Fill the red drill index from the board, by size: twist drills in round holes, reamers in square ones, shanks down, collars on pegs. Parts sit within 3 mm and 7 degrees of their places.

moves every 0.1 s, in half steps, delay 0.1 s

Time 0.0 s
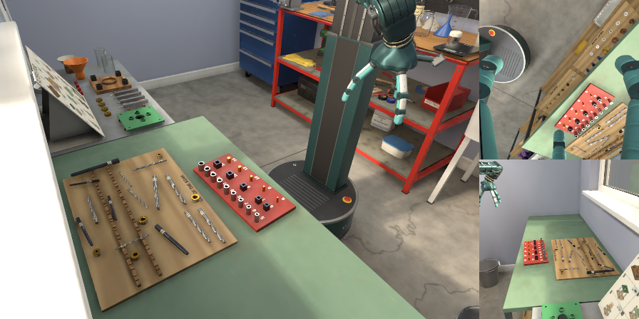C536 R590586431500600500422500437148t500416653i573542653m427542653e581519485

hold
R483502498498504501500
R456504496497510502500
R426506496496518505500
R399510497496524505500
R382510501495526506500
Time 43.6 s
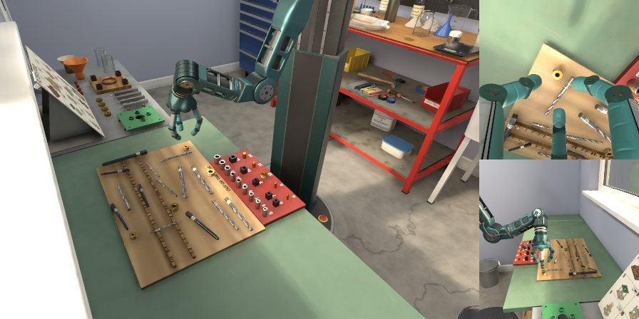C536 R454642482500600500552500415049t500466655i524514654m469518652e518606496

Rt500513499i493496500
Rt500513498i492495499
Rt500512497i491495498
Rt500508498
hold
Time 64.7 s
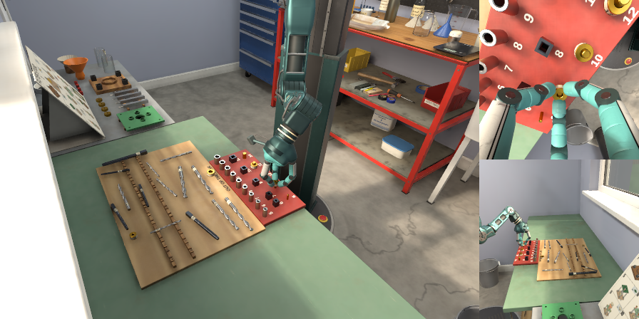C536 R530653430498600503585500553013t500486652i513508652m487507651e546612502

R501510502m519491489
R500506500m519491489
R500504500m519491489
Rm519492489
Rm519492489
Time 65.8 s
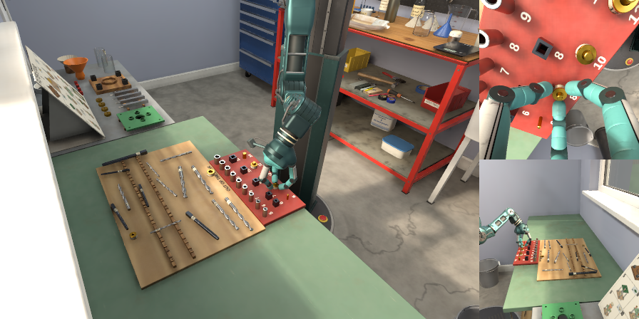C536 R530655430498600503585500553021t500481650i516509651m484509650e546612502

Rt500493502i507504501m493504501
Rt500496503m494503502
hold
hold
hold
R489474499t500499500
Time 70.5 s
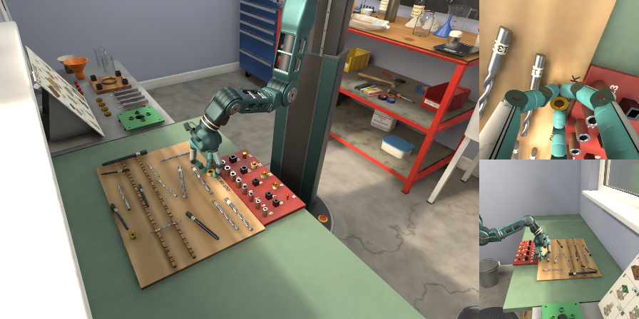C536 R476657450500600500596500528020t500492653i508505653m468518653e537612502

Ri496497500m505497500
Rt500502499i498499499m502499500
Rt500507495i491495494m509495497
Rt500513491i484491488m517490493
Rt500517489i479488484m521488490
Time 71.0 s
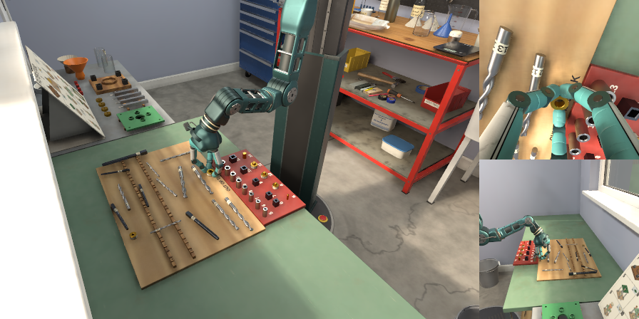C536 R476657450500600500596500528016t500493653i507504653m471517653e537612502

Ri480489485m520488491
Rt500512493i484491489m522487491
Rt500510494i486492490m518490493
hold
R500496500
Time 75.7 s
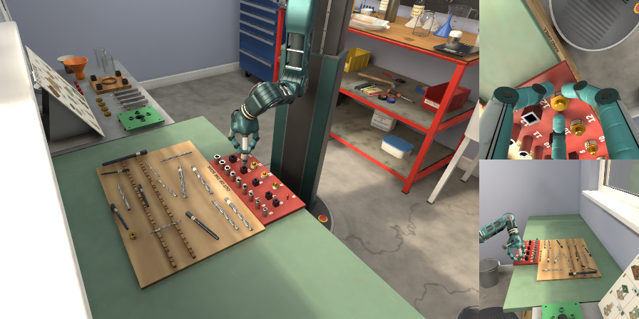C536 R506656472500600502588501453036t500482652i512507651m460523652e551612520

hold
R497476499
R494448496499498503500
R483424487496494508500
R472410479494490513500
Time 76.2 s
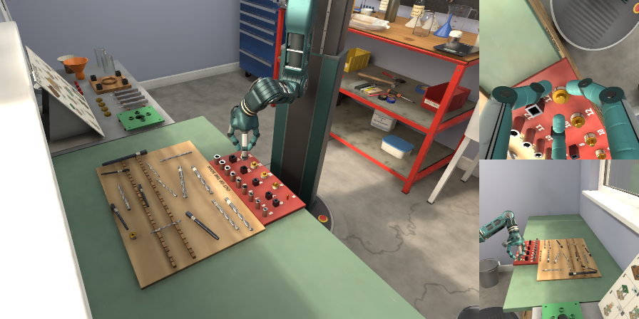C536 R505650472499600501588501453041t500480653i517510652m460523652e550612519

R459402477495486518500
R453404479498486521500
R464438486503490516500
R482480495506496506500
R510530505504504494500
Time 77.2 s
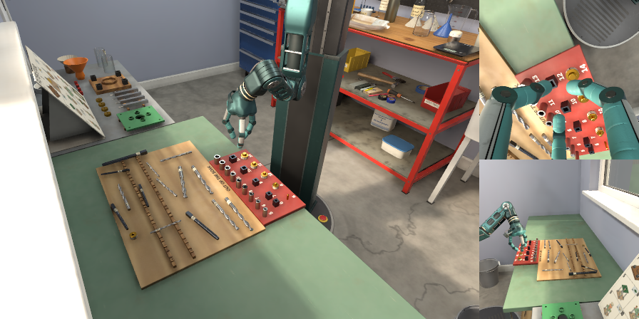C536 R502639470494600499590505457041t500480653i517510652m460523652e548613515

R502500499499500498500
hold
Rt500499500
Rt500491503i508505503m495503502
Rt500471506i525515506m487508503
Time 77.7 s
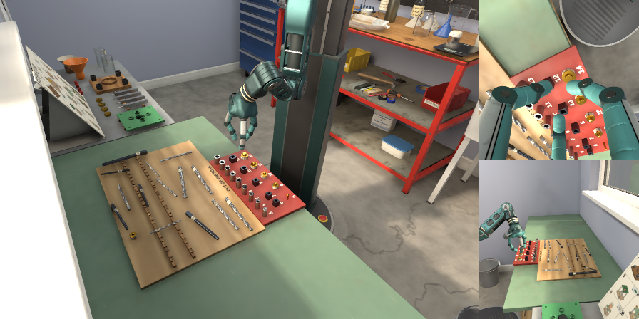C536 R502640470495600498590504457041t500480653i517510652m460523652e549613515

Rt500453504i536521504m474515502
Rt500453499i545526498m473516499
Rt500466495
Rt500480495i522513495m490506498
Rm496502499
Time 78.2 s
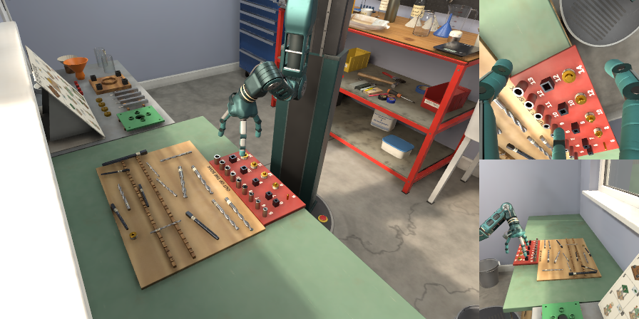C536 R502640470495600498590504457140t500423655i566538655m430541653e548613515

Rt500494498i505503498
Rt500496499
Rt500500499m500500499
Rt500505501i496498501m503498501
Rt500515505i489494504m511494504
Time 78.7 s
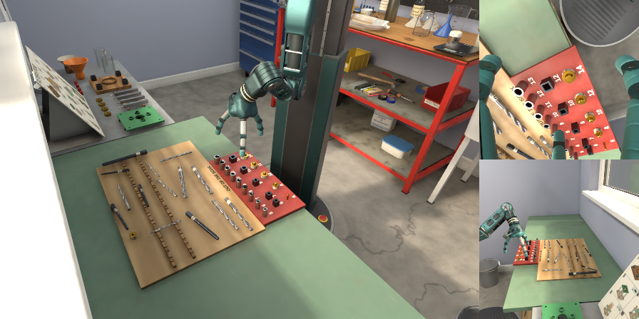C536 R502640470495600498590504457148t500416652i573542653m428542653e548613515

Rt500515505i489494504m511494504
Rt500516504i489494503m511494503
Rt500516503i489494502m511494502
Rt500516502i489494502m511494502
Rt500516502i489494502m511494502
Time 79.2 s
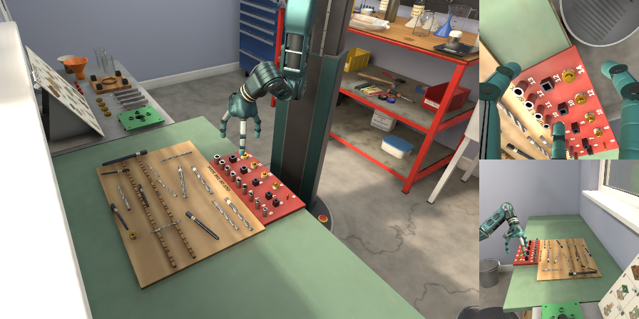C536 R502640470495600498590504457113t500439659i558533657m442533657e548613515

Rt500516501i489494501m511494501
Rt500516500i489494501m511494501
Rt500516499i489494500m511494500
Rt500514498i489494500m511494500
Rt500511497i489494499m511494499
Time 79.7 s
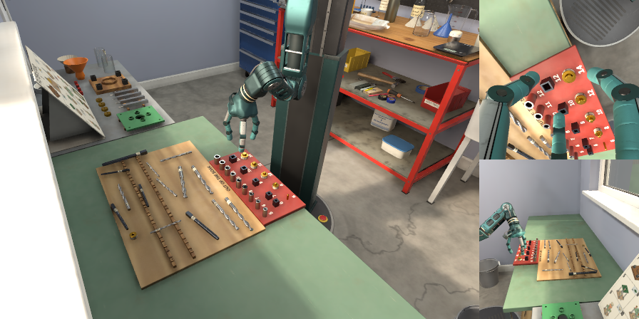C536 R502640470495600498590504457072t500464659i542524659m458524659e548613515

Rt500504496i498499499m502499499
R493504483491510499500t500492488i524514494m476514494
R485510459478524497500t500494484i521512495m479512495
R470516432463542495500t500498482i511506495m489506495
R455516412451560492500t500505489i498499497m502499497
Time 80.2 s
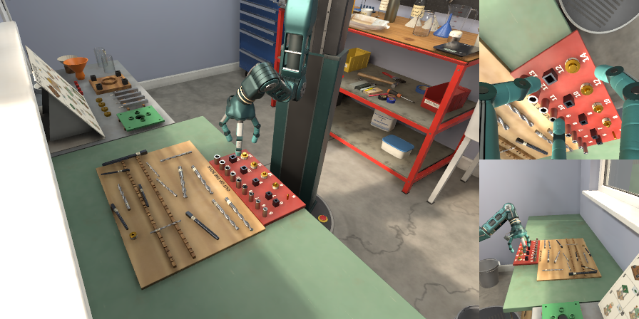C536 R500641464496599488584497446089t500466645i554531654m447531654e547613513

R440512406444574490500t500506495i493496499m507496499
R428506412444580489500i491495500m509495500
R415500426445586486500i490494500m510494500
R410494441449588485500i490494498m510494498
R402492458455592483500i490494493m510494493
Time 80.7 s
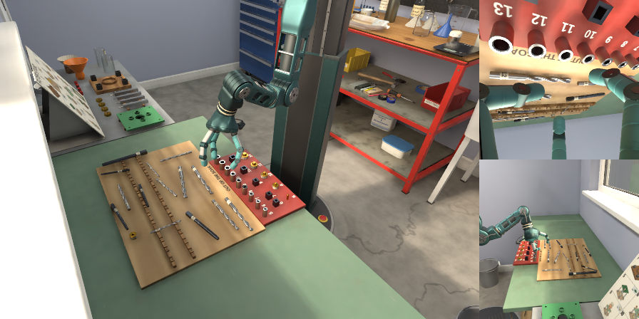C536 R482643440482584449529455416068t500472637i543525653m458525653e539612502

R399492474458594480500t500499503i490494489m510494488
R400494490463594476500t500492508i489494486m511494486
R403496506467594475500t500489509i490494490m510494490
R407498519470594472500i491495494m509495495
R416502531473594469500i491495498m509495498
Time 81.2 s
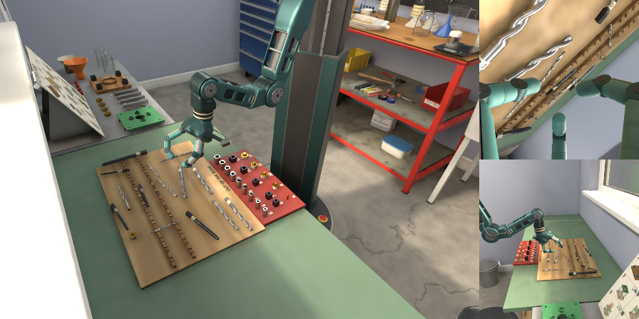C536 R455642436452573451452431446048t500463645i526515637m474515637e525608494

R425504541478594465500i495497499m505497499
R434506549481594462500i496497500m505497500
R446508555485594459500t500503497i499499499m501499499
R460508559485592454500t500509492i495497497m505497497
R473506559489590451500t500507491i498499500m502499500
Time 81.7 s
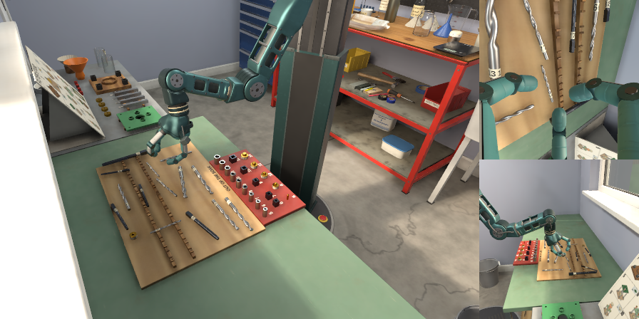C536 R437644449450584482414453520038t500462645i519511636m481511636e510602492

R485504557490586449500t500510493
R496502552492580448500t500511497
R504500545494572449500
R509504535497556457500
R512510525498538467500t500501499i497499499m502499499
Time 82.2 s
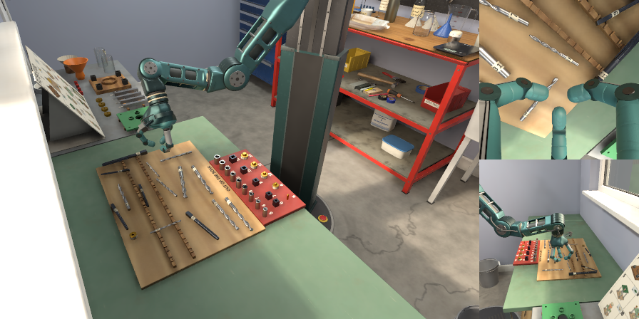C536 R436645463488599500439493579025t500478637i517510636m483510636e496594495

R511510513500520479500t500503497i493496496m507496496
R506504504499508492500t500502500i500500501m499500500
Rt500501501i502501501
hold
R500502500i502501501
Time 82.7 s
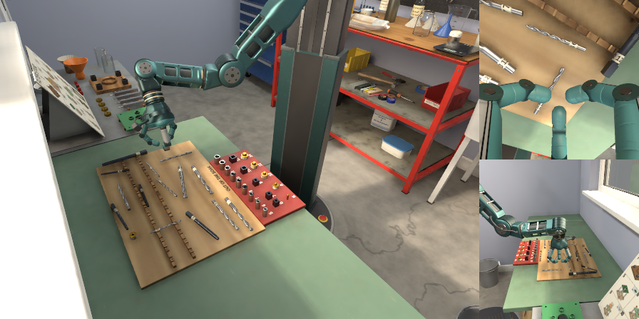C536 R438646465501600500450500587022t500480636i516509636m484509636e493592497

R500518500
R501540502501498502500
R501550502
R500548500
R498538501
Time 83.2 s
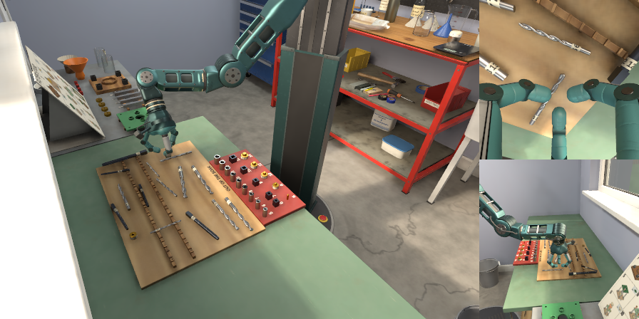C536 R438654466500600500449500586023t500480636i517510636m483510636e493593497

R500532500
R500524500
R500518500
hold
R500504500
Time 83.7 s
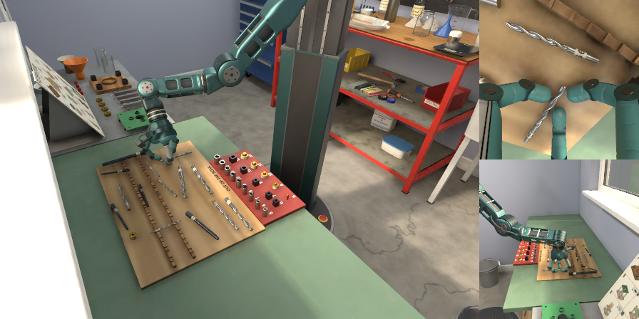C536 R438661466500600500449500586023t500480636i517510636m483510636e492592497

R500502500
hold
Rt500501500i499500500
Rt500505500i496498500m504498500
hold
Rt500504500i496498500
Rt500504500i496498500m504498500
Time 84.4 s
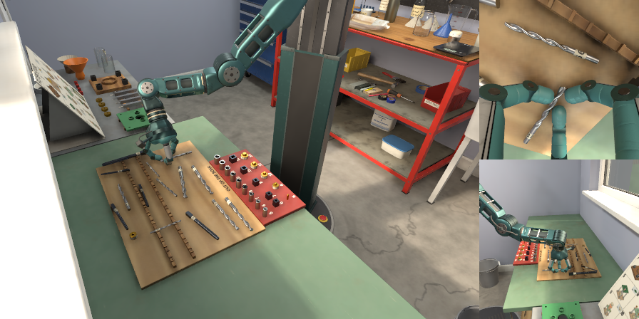C536 R438662466499600500449500586016t500485636i514508636m486508636e492592497

Ri496498500m504498500
Rt500499500i496498500
Rt500498500i496498500m504498500
Ri496497500m504498500
Ri496497500m504498500
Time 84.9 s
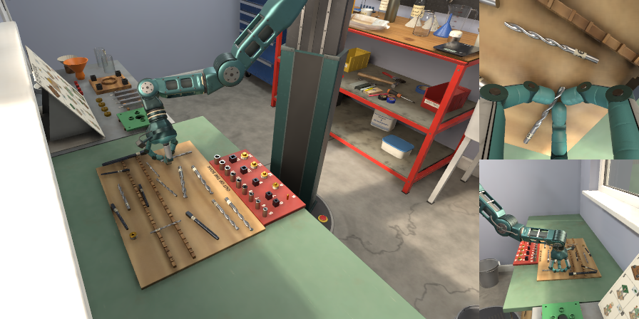C536 R438661466499600500449500586009t500485636i510506636m490506636e492592497

Ri496497500m504498500
Ri496497500m504498500
Rt500502499i498499499m501499499
Rt500504498i496498496m504498496
Rt500505498i495497496m505497496
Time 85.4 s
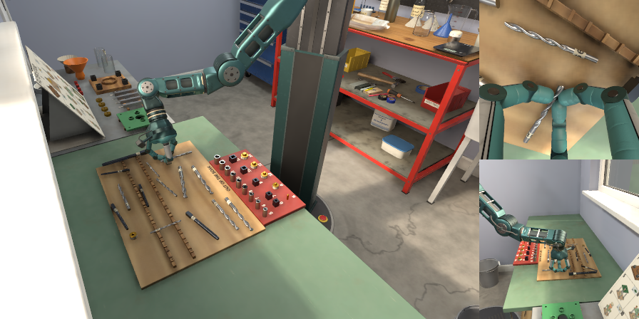C536 R438661466499600500449500586006t500484637i507504637m492504637e492592497

hold
hold
R499472492496498501500
R502444479490492503500
R522434451476478510500
R550442425461462517500
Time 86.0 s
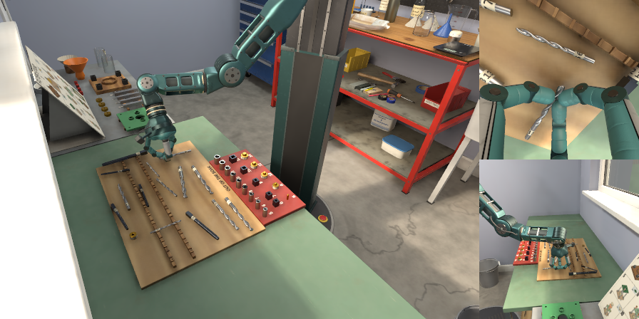C536 R437656464498600497447502585005t500485636i507504637m492504637e493593497

R573458407450452522500
R590472400443446527500
R600478405440448528500
R606476411435452527500
R610468423433456526500
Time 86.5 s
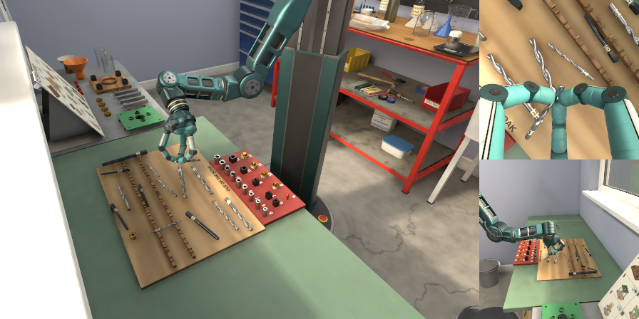C536 R457645439489587451416518551005t500485636i507504637m492504637e510604498

R613460434431460526500
R616452448429466527500
R618446462429472527500
R611446479430478524500
R600454491436482523500
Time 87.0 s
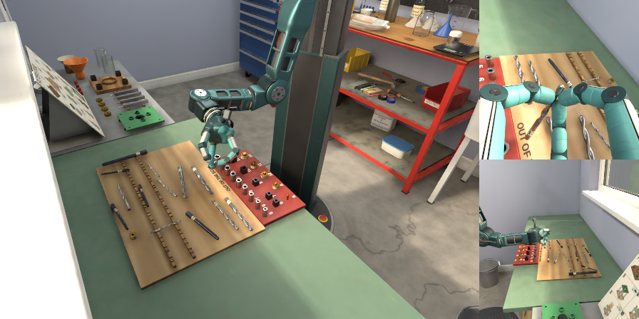C536 R487632422497539408401512508005t500485636i507504637m492504637e532611504

R572478502450490516500
R548504506468496510500
R522510503483498505500
R506504500
hold
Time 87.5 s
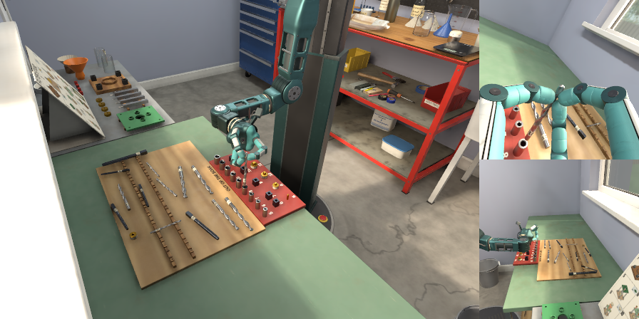C536 R505626422502500400400500498005t500485636i507504637m492504637e543613509

hold
R501504502506498498500
R499508503510498497500
R499510503
R500510500
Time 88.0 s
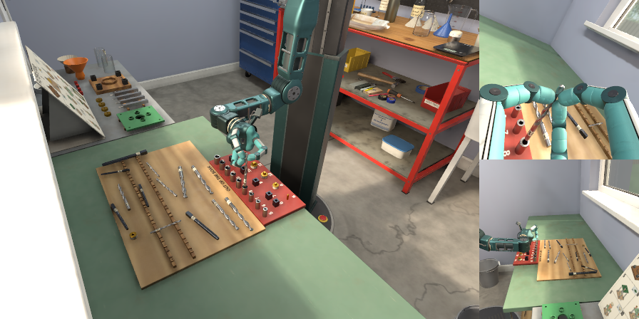C536 R505627422503503400400501497005t500485636i507504637m492504637e542613509

R500512500
R500510500
R500506500
hold
hold
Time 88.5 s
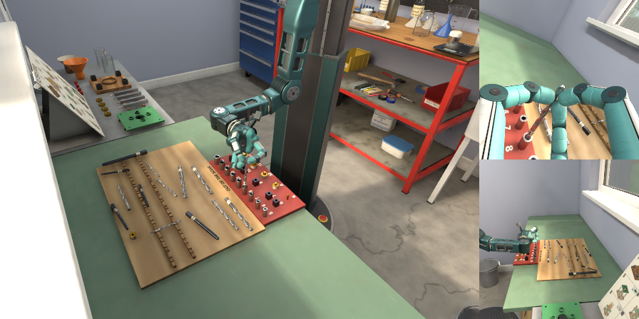C536 R505630422504504400400501497005t500485636i507504637m492504637e542613509

R500510500
R500522500
R500526500
R500522500
R500516500
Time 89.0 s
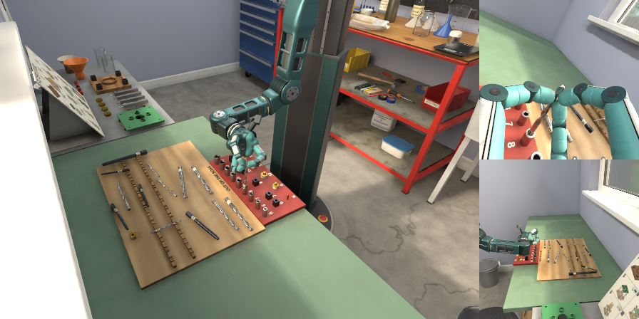C536 R505633422504504400400501497005t500485636i507504637m492504637e541612508

R500510500
R500506500
hold
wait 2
Rt500502498i498499497m502499497
Rt500499500i504502499m496502499
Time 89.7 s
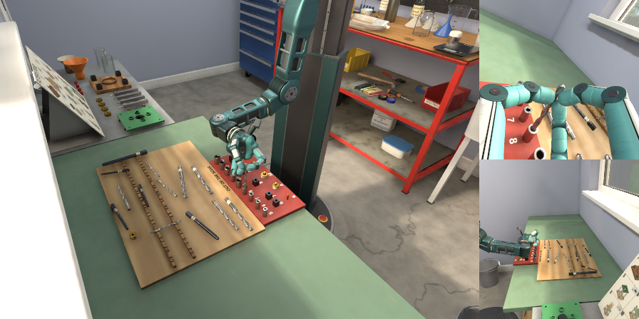C536 R505636422503504400400501497005t500485636i507504637m492504637e540612508

Rt500498500i508505499m493504499
Rt500497501i509505500m492505500
hold
Rt500499500i503502500m497501500
hold
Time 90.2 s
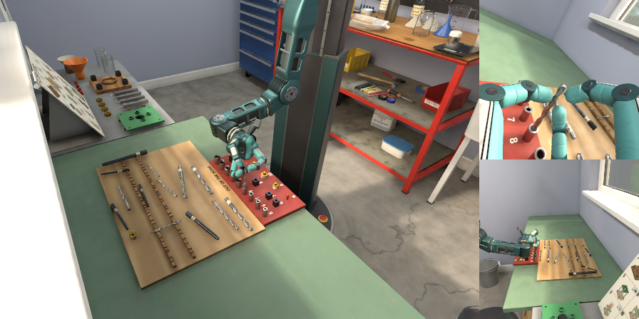C536 R505636422503504400400501497020t500482637i516509636m485509636e540612508

hold
Ri499500500
hold
hold
R498492526
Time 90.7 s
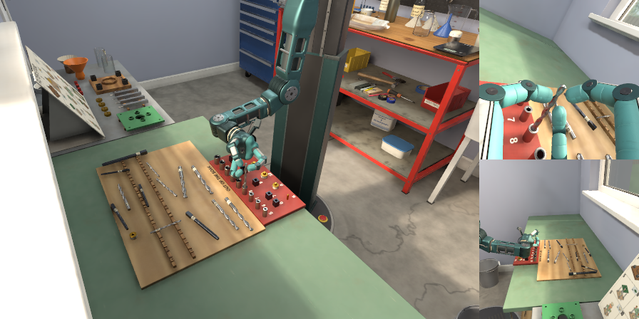C536 R505636422503504400400501497020t500482636i515509636m484509636e540612508

R494484552500502500500
R473480574500512500500
R452482574506520500500
R440510530532512488500
R438538476557496473500
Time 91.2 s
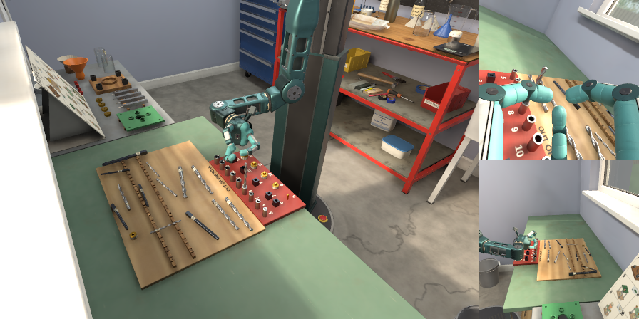C536 R498633437495509401400502505019t500482636i515509636m484509636e545613511

R446548435578486467500
R459544417588484466500
R473522408595492470500
R485498406598500477500
R504468402596508486500
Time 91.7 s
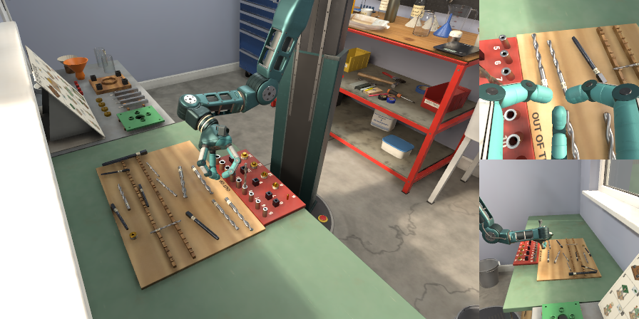C536 R487644418514574434404526508019t500482636i515509636m484509636e520607496

R520448399594516493500
R538442408584524500500
R549448423569526507500
R545482456546518506500
R528516483527508504500
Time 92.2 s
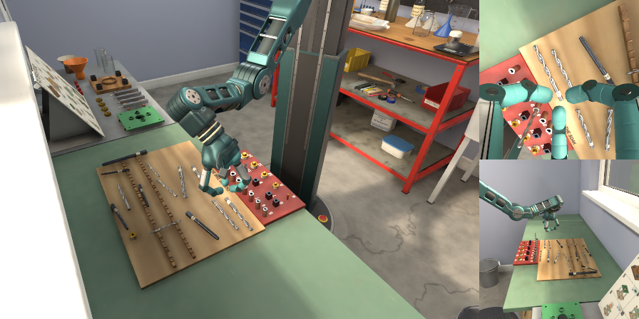C536 R495633397511599500409510539019t500482636i515509636m484509636e509586460

R512522498
hold
hold
hold
R501502502
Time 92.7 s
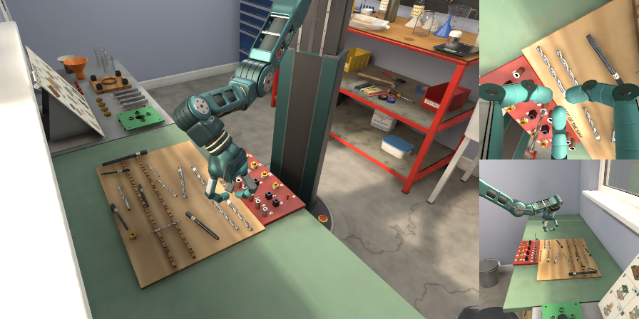C536 R497636396510599507409506542019t500482636i515509636m484509636e511582455

R501510502e501512502
R500526500e500528500
R500540500e500540500
R499544498e500542500
R499536498e500538500
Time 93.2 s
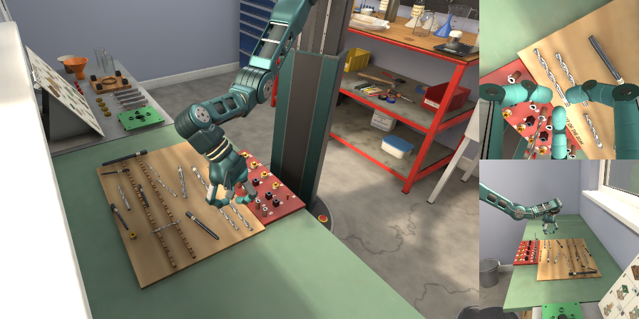C536 R497642397510599507409506542019t500482636i515509636m484509636e511587455

R500518500e500524500
hold
hold
hold
R500502500
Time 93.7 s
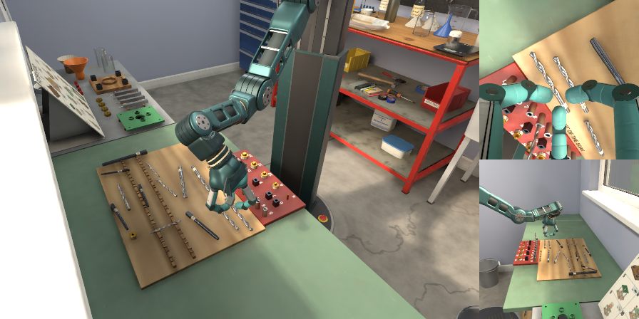C536 R497646396510599507409506542019t500482636i515509636m484509636e511592455

Rt500499500i502501500m499501500
R500516500500502500500t500497500i503502500m498501500
R502538499
R502550499
R499548498
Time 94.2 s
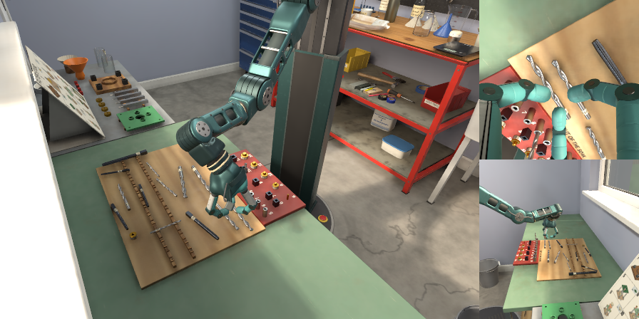C536 R498651396510599507410506543024t500480636i518510636m483510636e511592456

R499540498
R500532500
R500524500
R500518500
R500510500
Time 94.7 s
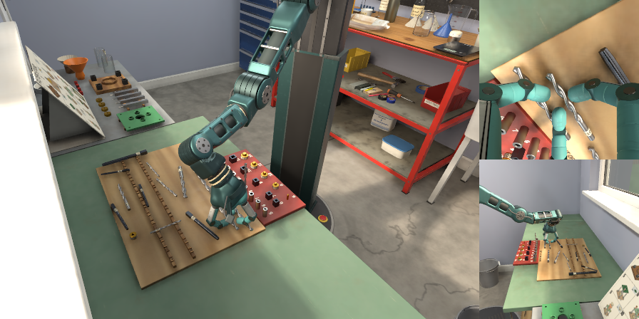C536 R498660396510599507410506543025t500479636i518511636m483510636e510590454

hold
Ri500500501
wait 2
Rt500501500i499500500
Rt500505500i496498500m504498500
hold
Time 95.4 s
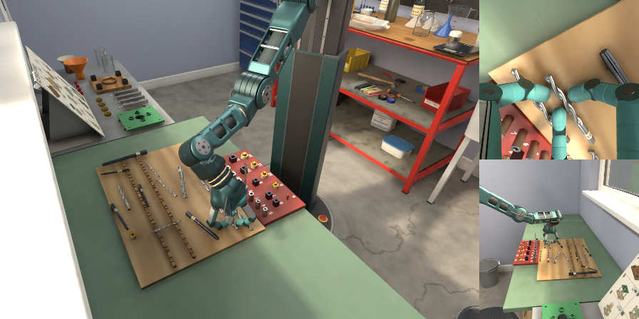C536 R498661396510599507410506543025t500479636i518510636m483510636e510590454

Rt500505500i496498500
Rt500504500i496498500m504498500
Rt500504500i496498500m504498500
Rt500504500i500500501m504498500
Rt500504500i501500500m504498500
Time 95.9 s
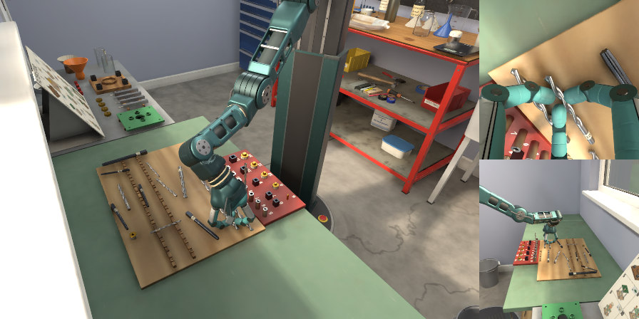C536 R498661396510599507410506543013t500486636i513508637m487507636e510590454

Rt500505500m505497500
Rt500505500
Rt500505500m505497500
Rt500505499m505497499
Rt500503497i494497497m505497496
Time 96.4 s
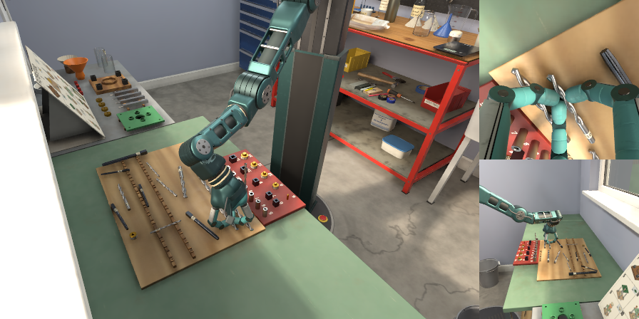C536 R498661396510599507410506543007t500492637i515509637m492505638e510590454

hold
Rt500504496i493496496m506497495
hold
hold
R499476496497502499500
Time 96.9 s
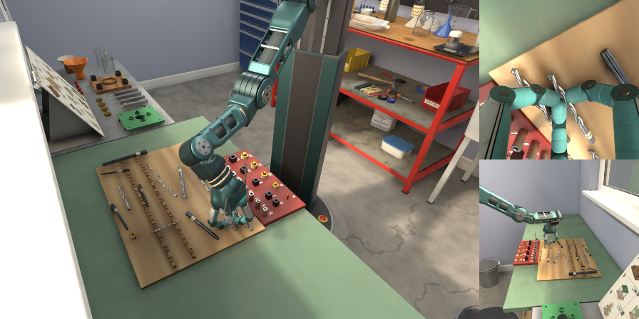C536 R498661396510599507410506543006t500492637i515509637m492504637e510590454

R496448493492504494500t500504498i493496497
R494436500475510489500
R495438512458514482500
R498446528443518478500t500504497
R500452540431520476500
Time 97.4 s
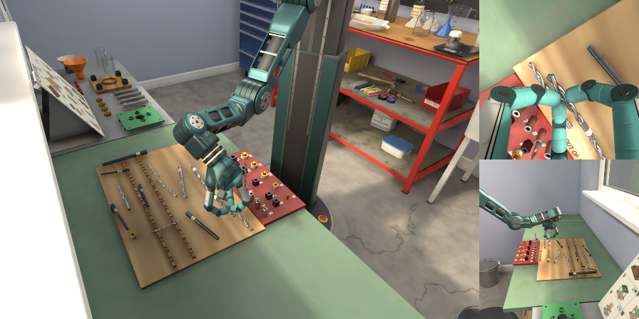C536 R497647396519597484415525546006t500492637i515509637m492504637e511599463

R503448554421526477500
R504430566415534479500
R506414578414538481500
R507408586419540484500
R505414595424542486500
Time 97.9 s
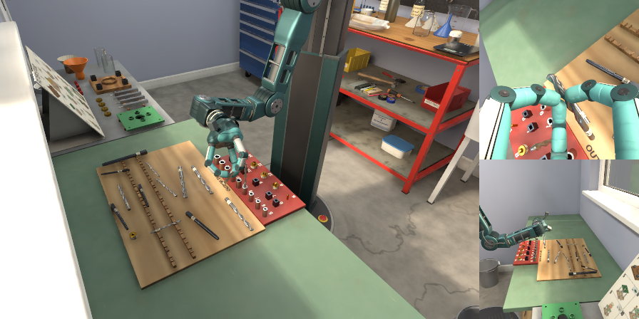C536 R497628411519556419435569532006t500492637i515509637m492504637e526619496

R503426602429544487500
R503468596438542490500
R503522583451536492500
R504554558467526496500
R505558528482514497500
